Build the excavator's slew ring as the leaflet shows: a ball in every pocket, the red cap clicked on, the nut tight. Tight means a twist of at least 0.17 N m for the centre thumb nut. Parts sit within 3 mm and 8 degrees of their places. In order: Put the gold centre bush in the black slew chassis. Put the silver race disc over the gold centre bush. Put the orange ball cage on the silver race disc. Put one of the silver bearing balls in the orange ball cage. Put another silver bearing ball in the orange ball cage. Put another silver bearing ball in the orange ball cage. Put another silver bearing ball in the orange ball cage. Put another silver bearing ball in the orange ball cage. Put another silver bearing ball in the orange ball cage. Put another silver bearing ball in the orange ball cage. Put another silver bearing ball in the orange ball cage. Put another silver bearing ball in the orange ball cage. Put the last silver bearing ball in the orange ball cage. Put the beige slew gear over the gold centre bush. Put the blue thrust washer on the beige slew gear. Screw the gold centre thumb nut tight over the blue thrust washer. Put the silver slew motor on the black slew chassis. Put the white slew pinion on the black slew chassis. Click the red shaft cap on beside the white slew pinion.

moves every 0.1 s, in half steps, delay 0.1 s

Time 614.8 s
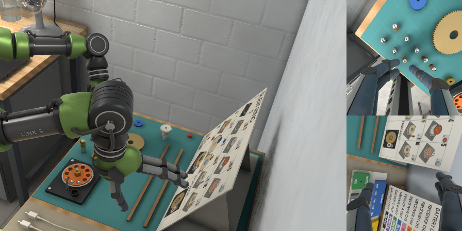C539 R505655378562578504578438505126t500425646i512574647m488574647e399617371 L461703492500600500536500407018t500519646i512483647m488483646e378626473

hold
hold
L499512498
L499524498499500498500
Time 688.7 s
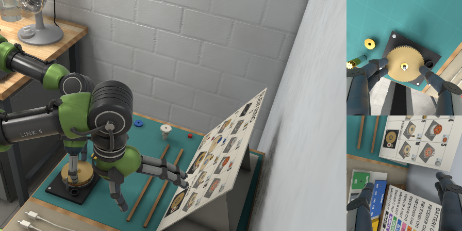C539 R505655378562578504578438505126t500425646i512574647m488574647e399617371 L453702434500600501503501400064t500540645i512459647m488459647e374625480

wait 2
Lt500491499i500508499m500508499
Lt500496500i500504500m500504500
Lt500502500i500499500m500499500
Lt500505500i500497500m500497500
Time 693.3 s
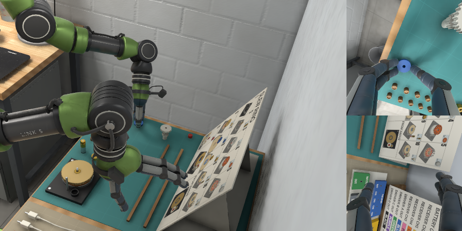C539 R505655379562578504578438505126t500425646i512574647m488574647e398617371 L492709501500600500503500400023t500521645i512480647m488481647e417619489

Lt500501500i500505500m500503500
Lt500498499i500502499m500503499
Lt500494498i500503499m500505498
hold
Li500503499
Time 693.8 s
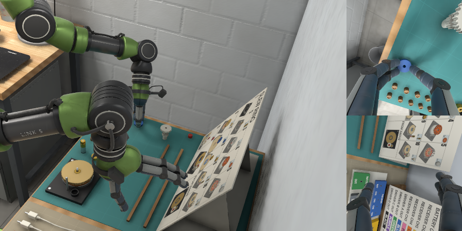C539 R505655379562578504578438505126t500425646i512574647m488574647e398617371 L492709501500600500503500400018t500519645i512483647m488484647e417619489

Li500504499m500505499
Lt500496499i500504499m500505499
L498500497t500496499i500505499
L498490497t500495498i500505498m500506498
L496476495t500494498i500506498
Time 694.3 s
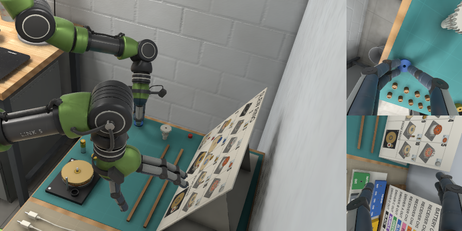C539 R505655379562578504578438505126t500425646i512574647m488574647e399617371 L492709501500600500503500400013t500515644i512484647m488485647e417619489

L493450491t500493497m500507497
L487428480
L472420454t500496499i500504499m500505499
L456426428t500495498i500504498m500505498
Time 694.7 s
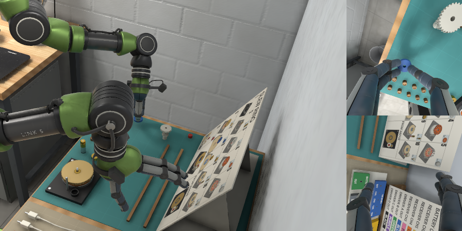C539 R505655379562578504578438505126t500425646i512574647m488574647e399617371 L491701499500600500503500400013t500516644i512485646m488486646e413620488

L441446404t500494498i500505498m500506498
L432468390t500493497i500506497m500507497
L430486384i500506498
L429496383
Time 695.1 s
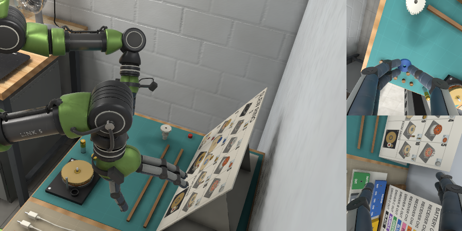C539 R505655378562578504578438505126t500425646i512574647m488574647e398617371 L482693484500600501503501400013t500516644i512485646m488486646e400624481

L429498383
L429498383
L429498383
L429498383
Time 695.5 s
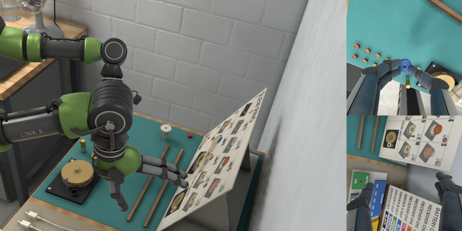C539 R505655378562578504578438505126t500425646i512574647m488574647e399617371 L471693465500600501503501400013t500516644i512485646m488486646e386626476

L429500383
L429502386
L435504394
L442508406
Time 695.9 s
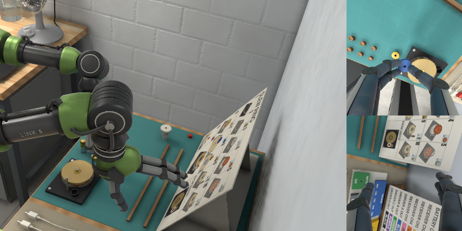C539 R505655378562578504578438505126t500425646i512574647m488574647e399617371 L460693446500600501503501400013t500516644i512485646m488486646e376625477

L457512429
L470516455
L484512477
hold
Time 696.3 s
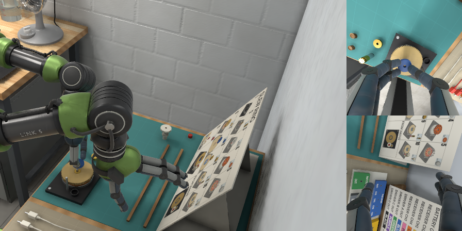C539 R505655378562578504578438505126t500425646i512574647m488574647e399617371 L453695435500600501503501400013t500516644i512485646m488486646e372625480

hold
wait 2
L498500501498500501500
L500504500499500506500
L500506500
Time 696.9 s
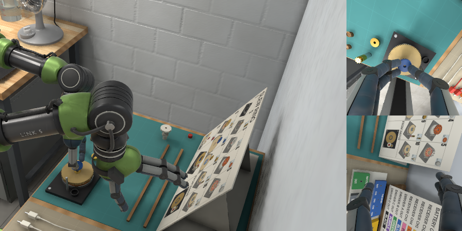C539 R505655378562578504578438505126t500425646i512574647m488574647e399617371 L453695434500600500503500400013t500516644i512485646m488486646e372625481

L500508500499500506500
hold
L500504500
hold
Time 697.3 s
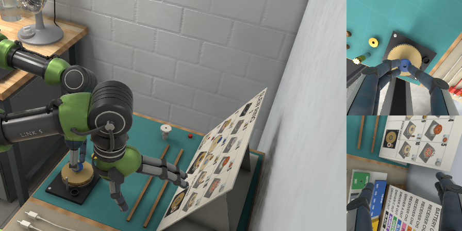C539 R505655378562578504578438505126t500425646i512574647m488574647e399617371 L453697434497600500503500400013t500516644i512485646m488486646e374625480

L498500501
L497500502
L494500502
L494500499
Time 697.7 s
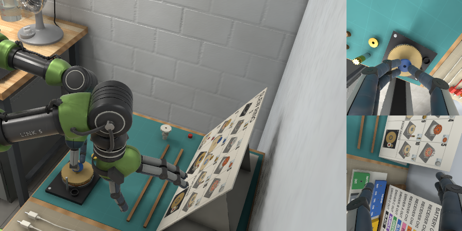C539 R505655378562578504578438505126t500425646i512574647m488574647e399617371 L453697434497600500503500400013t500516644i512485646m488486646e374625480

L498500497
hold
hold
L498502501
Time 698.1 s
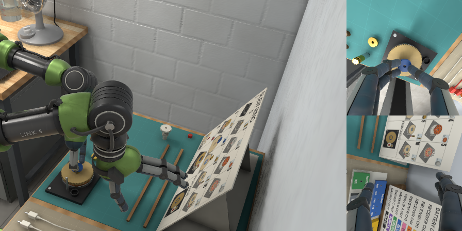C539 R505655378562578504578438505126t500425646i512574647m488574647e399617371 L453697434497600500503500400013t500516644i512485646m488486646e374625480

L498504501
L498508501
L499510498
L497512500
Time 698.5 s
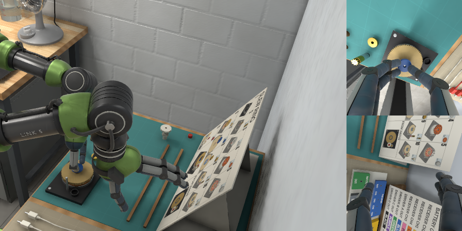C539 R505655378562578504578438505126t500425646i512574647m488574647e399617371 L453698434497600500503500400013t500516644i512485646m488486646e374625480

L497512500
L497510500
hold
hold
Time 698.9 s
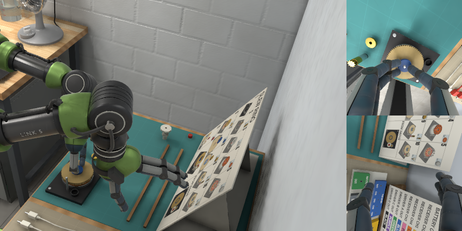C539 R505655378562578504578438505126t500425646i512574647m488574647e399617371 L453700434497600500503500400013t500516644i512485646m488486646e374625480

hold
Lt500494498i500505498m500505498
Lt500499499i500500499m500500499
Lt500505501i500495500m500495500
Lt500507502i500494501m500493501
Lt500508502i500494501m500493501
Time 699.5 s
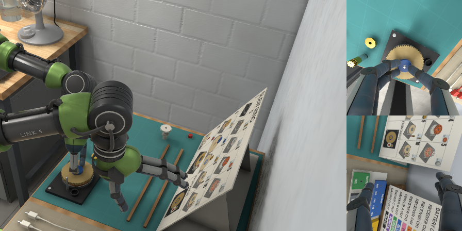C539 R505655378562578504578438505126t500425646i512574647m488574647e399617371 L453700434497600500503500400017t500517644i512483646m488484646e375625480

Lt500506501
Lt500502500m500498500
hold
L500492503
L501482504
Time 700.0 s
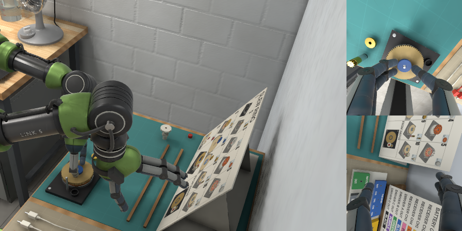C539 R505655378562578504578438505126t500425646i512574647m488574647e399617371 L453700434497600500503500400028t500524646i512478647m488478647e375625480

L509472521502498499500
L517470545500494497500
L528478572500492497500
L537490593500490497500
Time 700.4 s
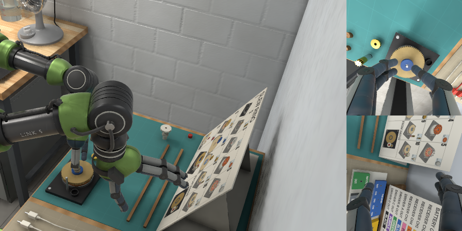C539 R505655378562578504578438505126t500425646i512574647m488574647e399617371 L454697437497600500504500400028t500524646i512478647m488478647e374625479

L537514593502490496500
L531538579502490496500
L521552557
L512548531503496498500
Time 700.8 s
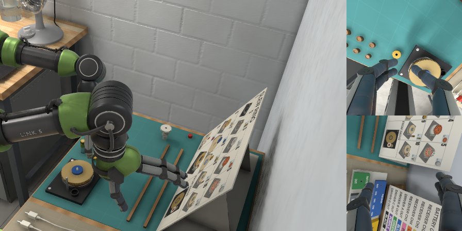C539 R505655378562578504578438505126t500425646i512574647m488574647e399617371 L460698451499600499509499400028t500524646i512478647m488478647e375625477

L504534515
L498520504502498499500
hold
hold
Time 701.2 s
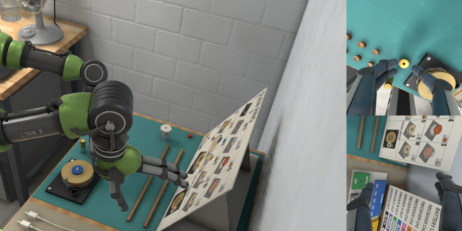C539 R505655378562578504578438505126t500425646i512574647m488574647e399617371 L462705455500600500511500401028t500524646i512478647m488478647e377625477

hold
hold
L499510498
L499520498
L499526498
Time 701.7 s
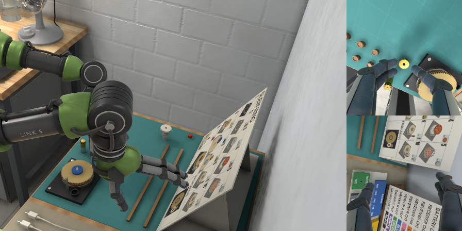C539 R505655378562578504578438505126t500425646i512574647m488574647e399617371 L462705455500600500512500401028t500524646i512478647m488478647e377625477

L499522498
L499514498
L497506500
hold
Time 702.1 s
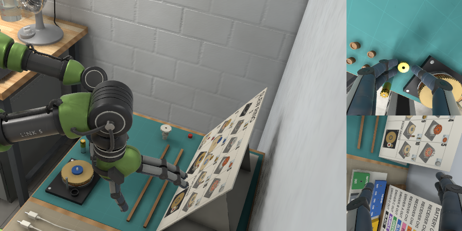C539 R505655378562578504578438505126t500425646i512574647m488574647e399617371 L462709455500600500512500401028t500524646i512478647m488478647e378626477

Lt500495500i500504500m500505500
Li500505500
Lt500495500i500505500m500505500
Lt500495500i500505500m500506500
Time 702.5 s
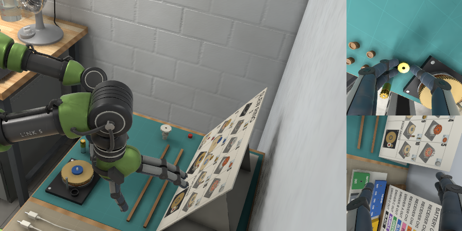C539 R505655378562578504578438505126t500425646i512574647m488574647e399617371 L462710455500600500512500401022t500520646i512481647m488481647e378626477

Lt500495500i500505500m500505500
Lt500499500i500501500m500506500
Lt500498499i500502499m500502499
Lt500494497i500504498m500504498
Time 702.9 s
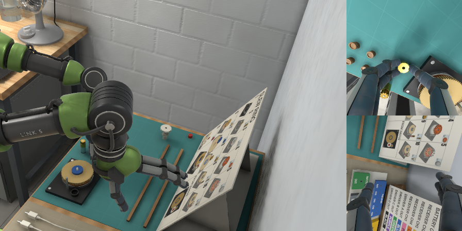C539 R505655378562578504578438505126t500425646i512574647m488574647e399617371 L462710455500600500512500401016t500517646i512484647m488485647e378626477

Lt500490496i500507497m500505497
Lt500491497i500506498
Lm500506498
Lt500493498
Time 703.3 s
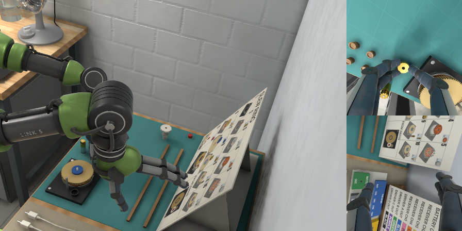C539 R505655378562578504578438505126t500425646i512574647m488574647e399617371 L462710455500600500512500401014t500516645i512484647m488486646e378626477

Li500507498
L498488501
L497474500
L499448498
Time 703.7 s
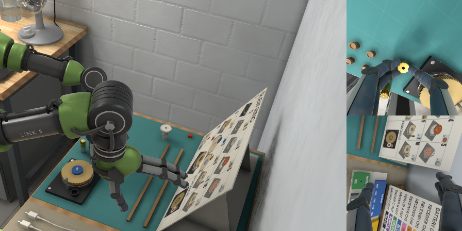C539 R505655378562578504578438505126t500425646i512574647m488574647e399617371 L462709455500600500512500401014t500516645i512484647m488486647e378626477

L496430495
L493428485500496500500
L486442475500488500500
L484462467500476500500
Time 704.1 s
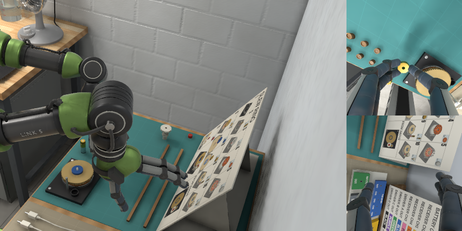C539 R505655378562578504578438505126t500425646i512574647m488574647e399617371 L462700455500600500512500401014t500516645i512484647m488486647e375625477

L483480462500464500500
L482490461500458500500
L482496461500454500500
L479498460500452500500
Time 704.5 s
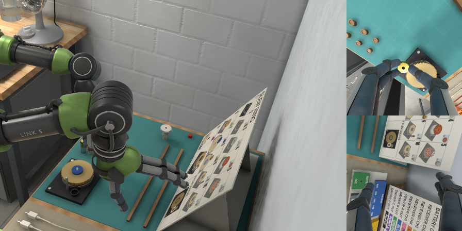C539 R505655378562578504578438505126t500425646i512574647m488574647e399617371 L460695449500600501528501404014t500516645i512484647m488486647e370625478

L482500461499452498500
L482500461499452498500
L482500461499452498500
L482498461499452498500
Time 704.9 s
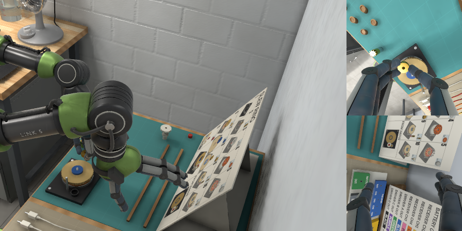C539 R505655378562578504578438505126t500425646i512574647m488574647e399617371 L457695443500600501553501415014t500516645i512484647m488486647e366624482

L480500462499454498500
L482502464499462498500
L485504468499470498500
L490504477
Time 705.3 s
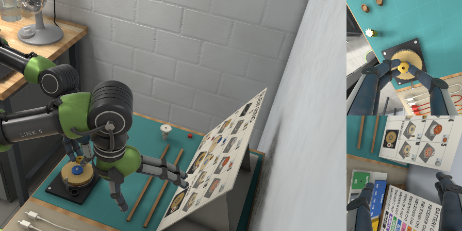C539 R505655378562578504578438505126t500425646i512574647m488574647e399617371 L454696437500600501573500431014t500516645i512484647m488486647e365623486

L496502488500490500500
L496500495
hold
hold
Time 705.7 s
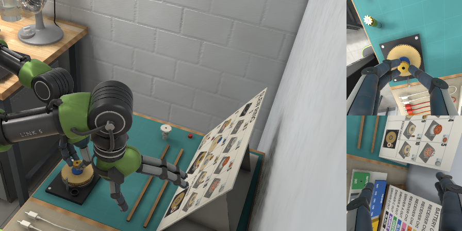C539 R505655378562578504578438505126t500425646i512574647m488574647e399617371 L453696434500600500578500438014t500516645i512484647m488486647e366623487

hold
L497500500
L499502498506500501500
L499506498
L499508498506500501500
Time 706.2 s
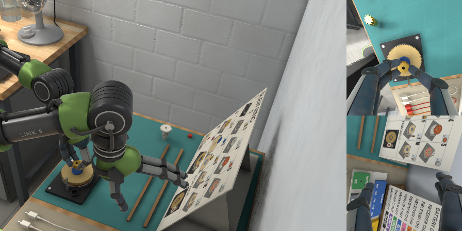C539 R505655378562578504578438505126t500425646i512574647m488574647e399617371 L453697434500600502578501438014t500516645i512484647m488486647e366623487

hold
L497504500
L497502500
L497502500
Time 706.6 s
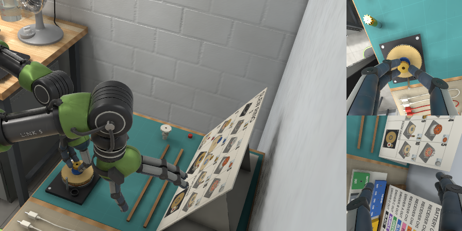C539 R505655378562578504578438505126t500425646i512574647m488574647e399617371 L453698434500600503578503438014t500516645i512484647m488486647e367624487

L497502500
L497502500
hold
hold
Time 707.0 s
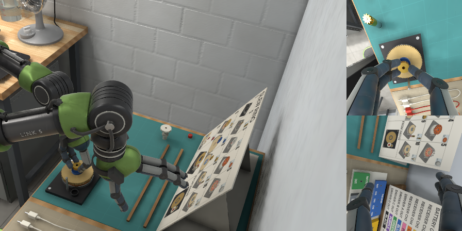C539 R505655378562578504578438505126t500425646i512574647m488574647e399617371 L453698434500600503578503438014t500516645i512484647m488486646e367624487

hold
L497494500
L497488500
hold
hold
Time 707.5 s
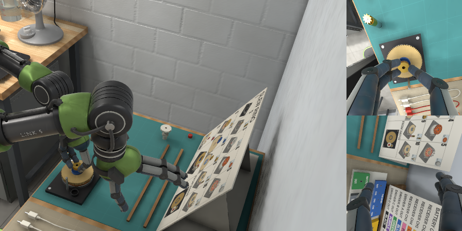C539 R505655378562578504578438505126t500425646i512574647m488574647e399617371 L453698434499600503578503438014t500517646i512484647m488487646e367624487

hold
hold
L498500501
L498504501502500499500
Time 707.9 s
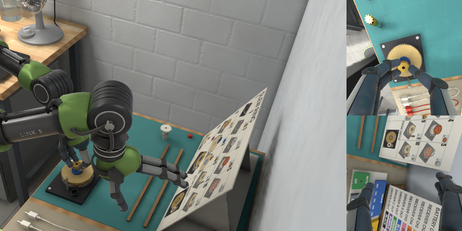C539 R504655378562578504578438505126t500425646i512574647m488574647e399617371 L453697434500600503578502438014t500517646i512484647m488487646e367624487

L500502500
L497498500
L497496500
L497498500
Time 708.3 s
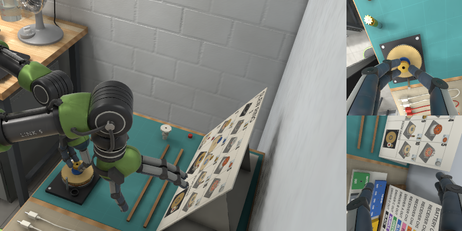C539 R505655378562578504578438505126t500425646i512574647m488574647e399617371 L453697434500600504578503438014t500517646i512484647m488487646e367624487

hold
L498500501
L498500501
L497500500
L497500500
L497500500
hold
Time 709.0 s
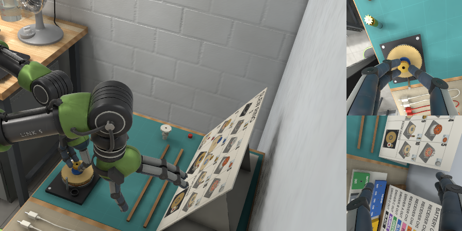C539 R505655378562578504578438505126t500425646i512574647m488574647e399617371 L453698434500600504578503438014t500517646i512484647m488487646e367624487

hold
L497494500
L497488500
L497486500
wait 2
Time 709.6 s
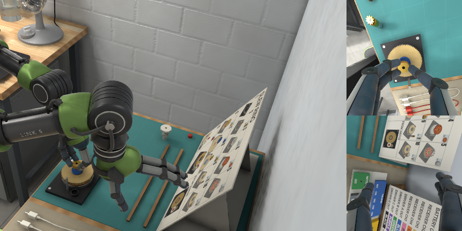C539 R505655378562578504578438505126t500425646i512574647m488574647e399617371 L453696434500600504578503438014t500517646i512484647m488487646e367624487

hold
hold
L500500500501500502500
L500504500501500504500
L502506499
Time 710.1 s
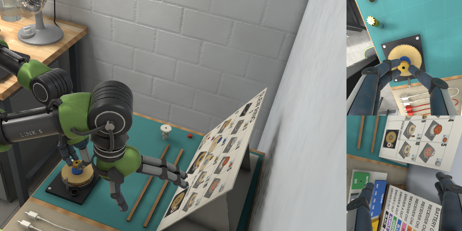C539 R505655378562578504578438505126t500425646i512574647m488574647e399617371 L453696434500600504578503438014t500517646i512484647m488487646e367624487

L500508500i500507497m500504498
hold
L499504498
L497502500
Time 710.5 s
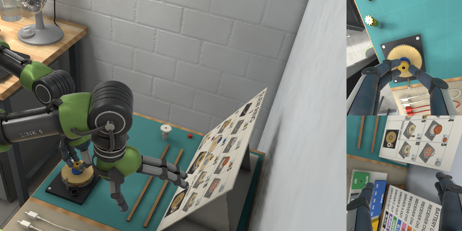C539 R505655378562578504578438505126t500425646i512574647m488574647e399617371 L453697434498600504578504438014t500517646i512485646m488487646e368624486

hold
hold
L497500500
hold
hold
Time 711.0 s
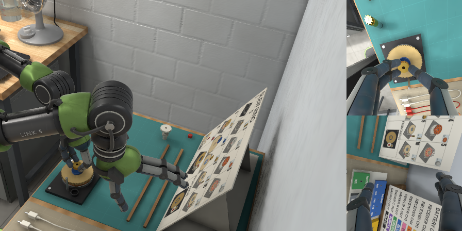C539 R505655378562578504578438505126t500425646i512574647m488574647e399617371 L453698434498600504578504438014t500517646i512485646m488487646e368624486

L498500501
hold
hold
hold
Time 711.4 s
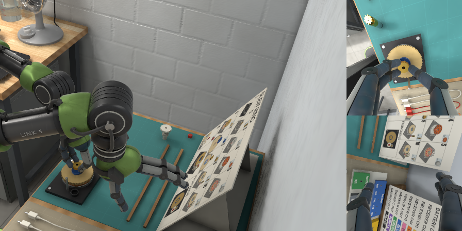C539 R505655378562578504578438505126t500425646i512574647m488574647e399617371 L453698434498600504578504438014t500517646i512485646m488487646e368624486

L497494500
L497488500
hold
hold
hold
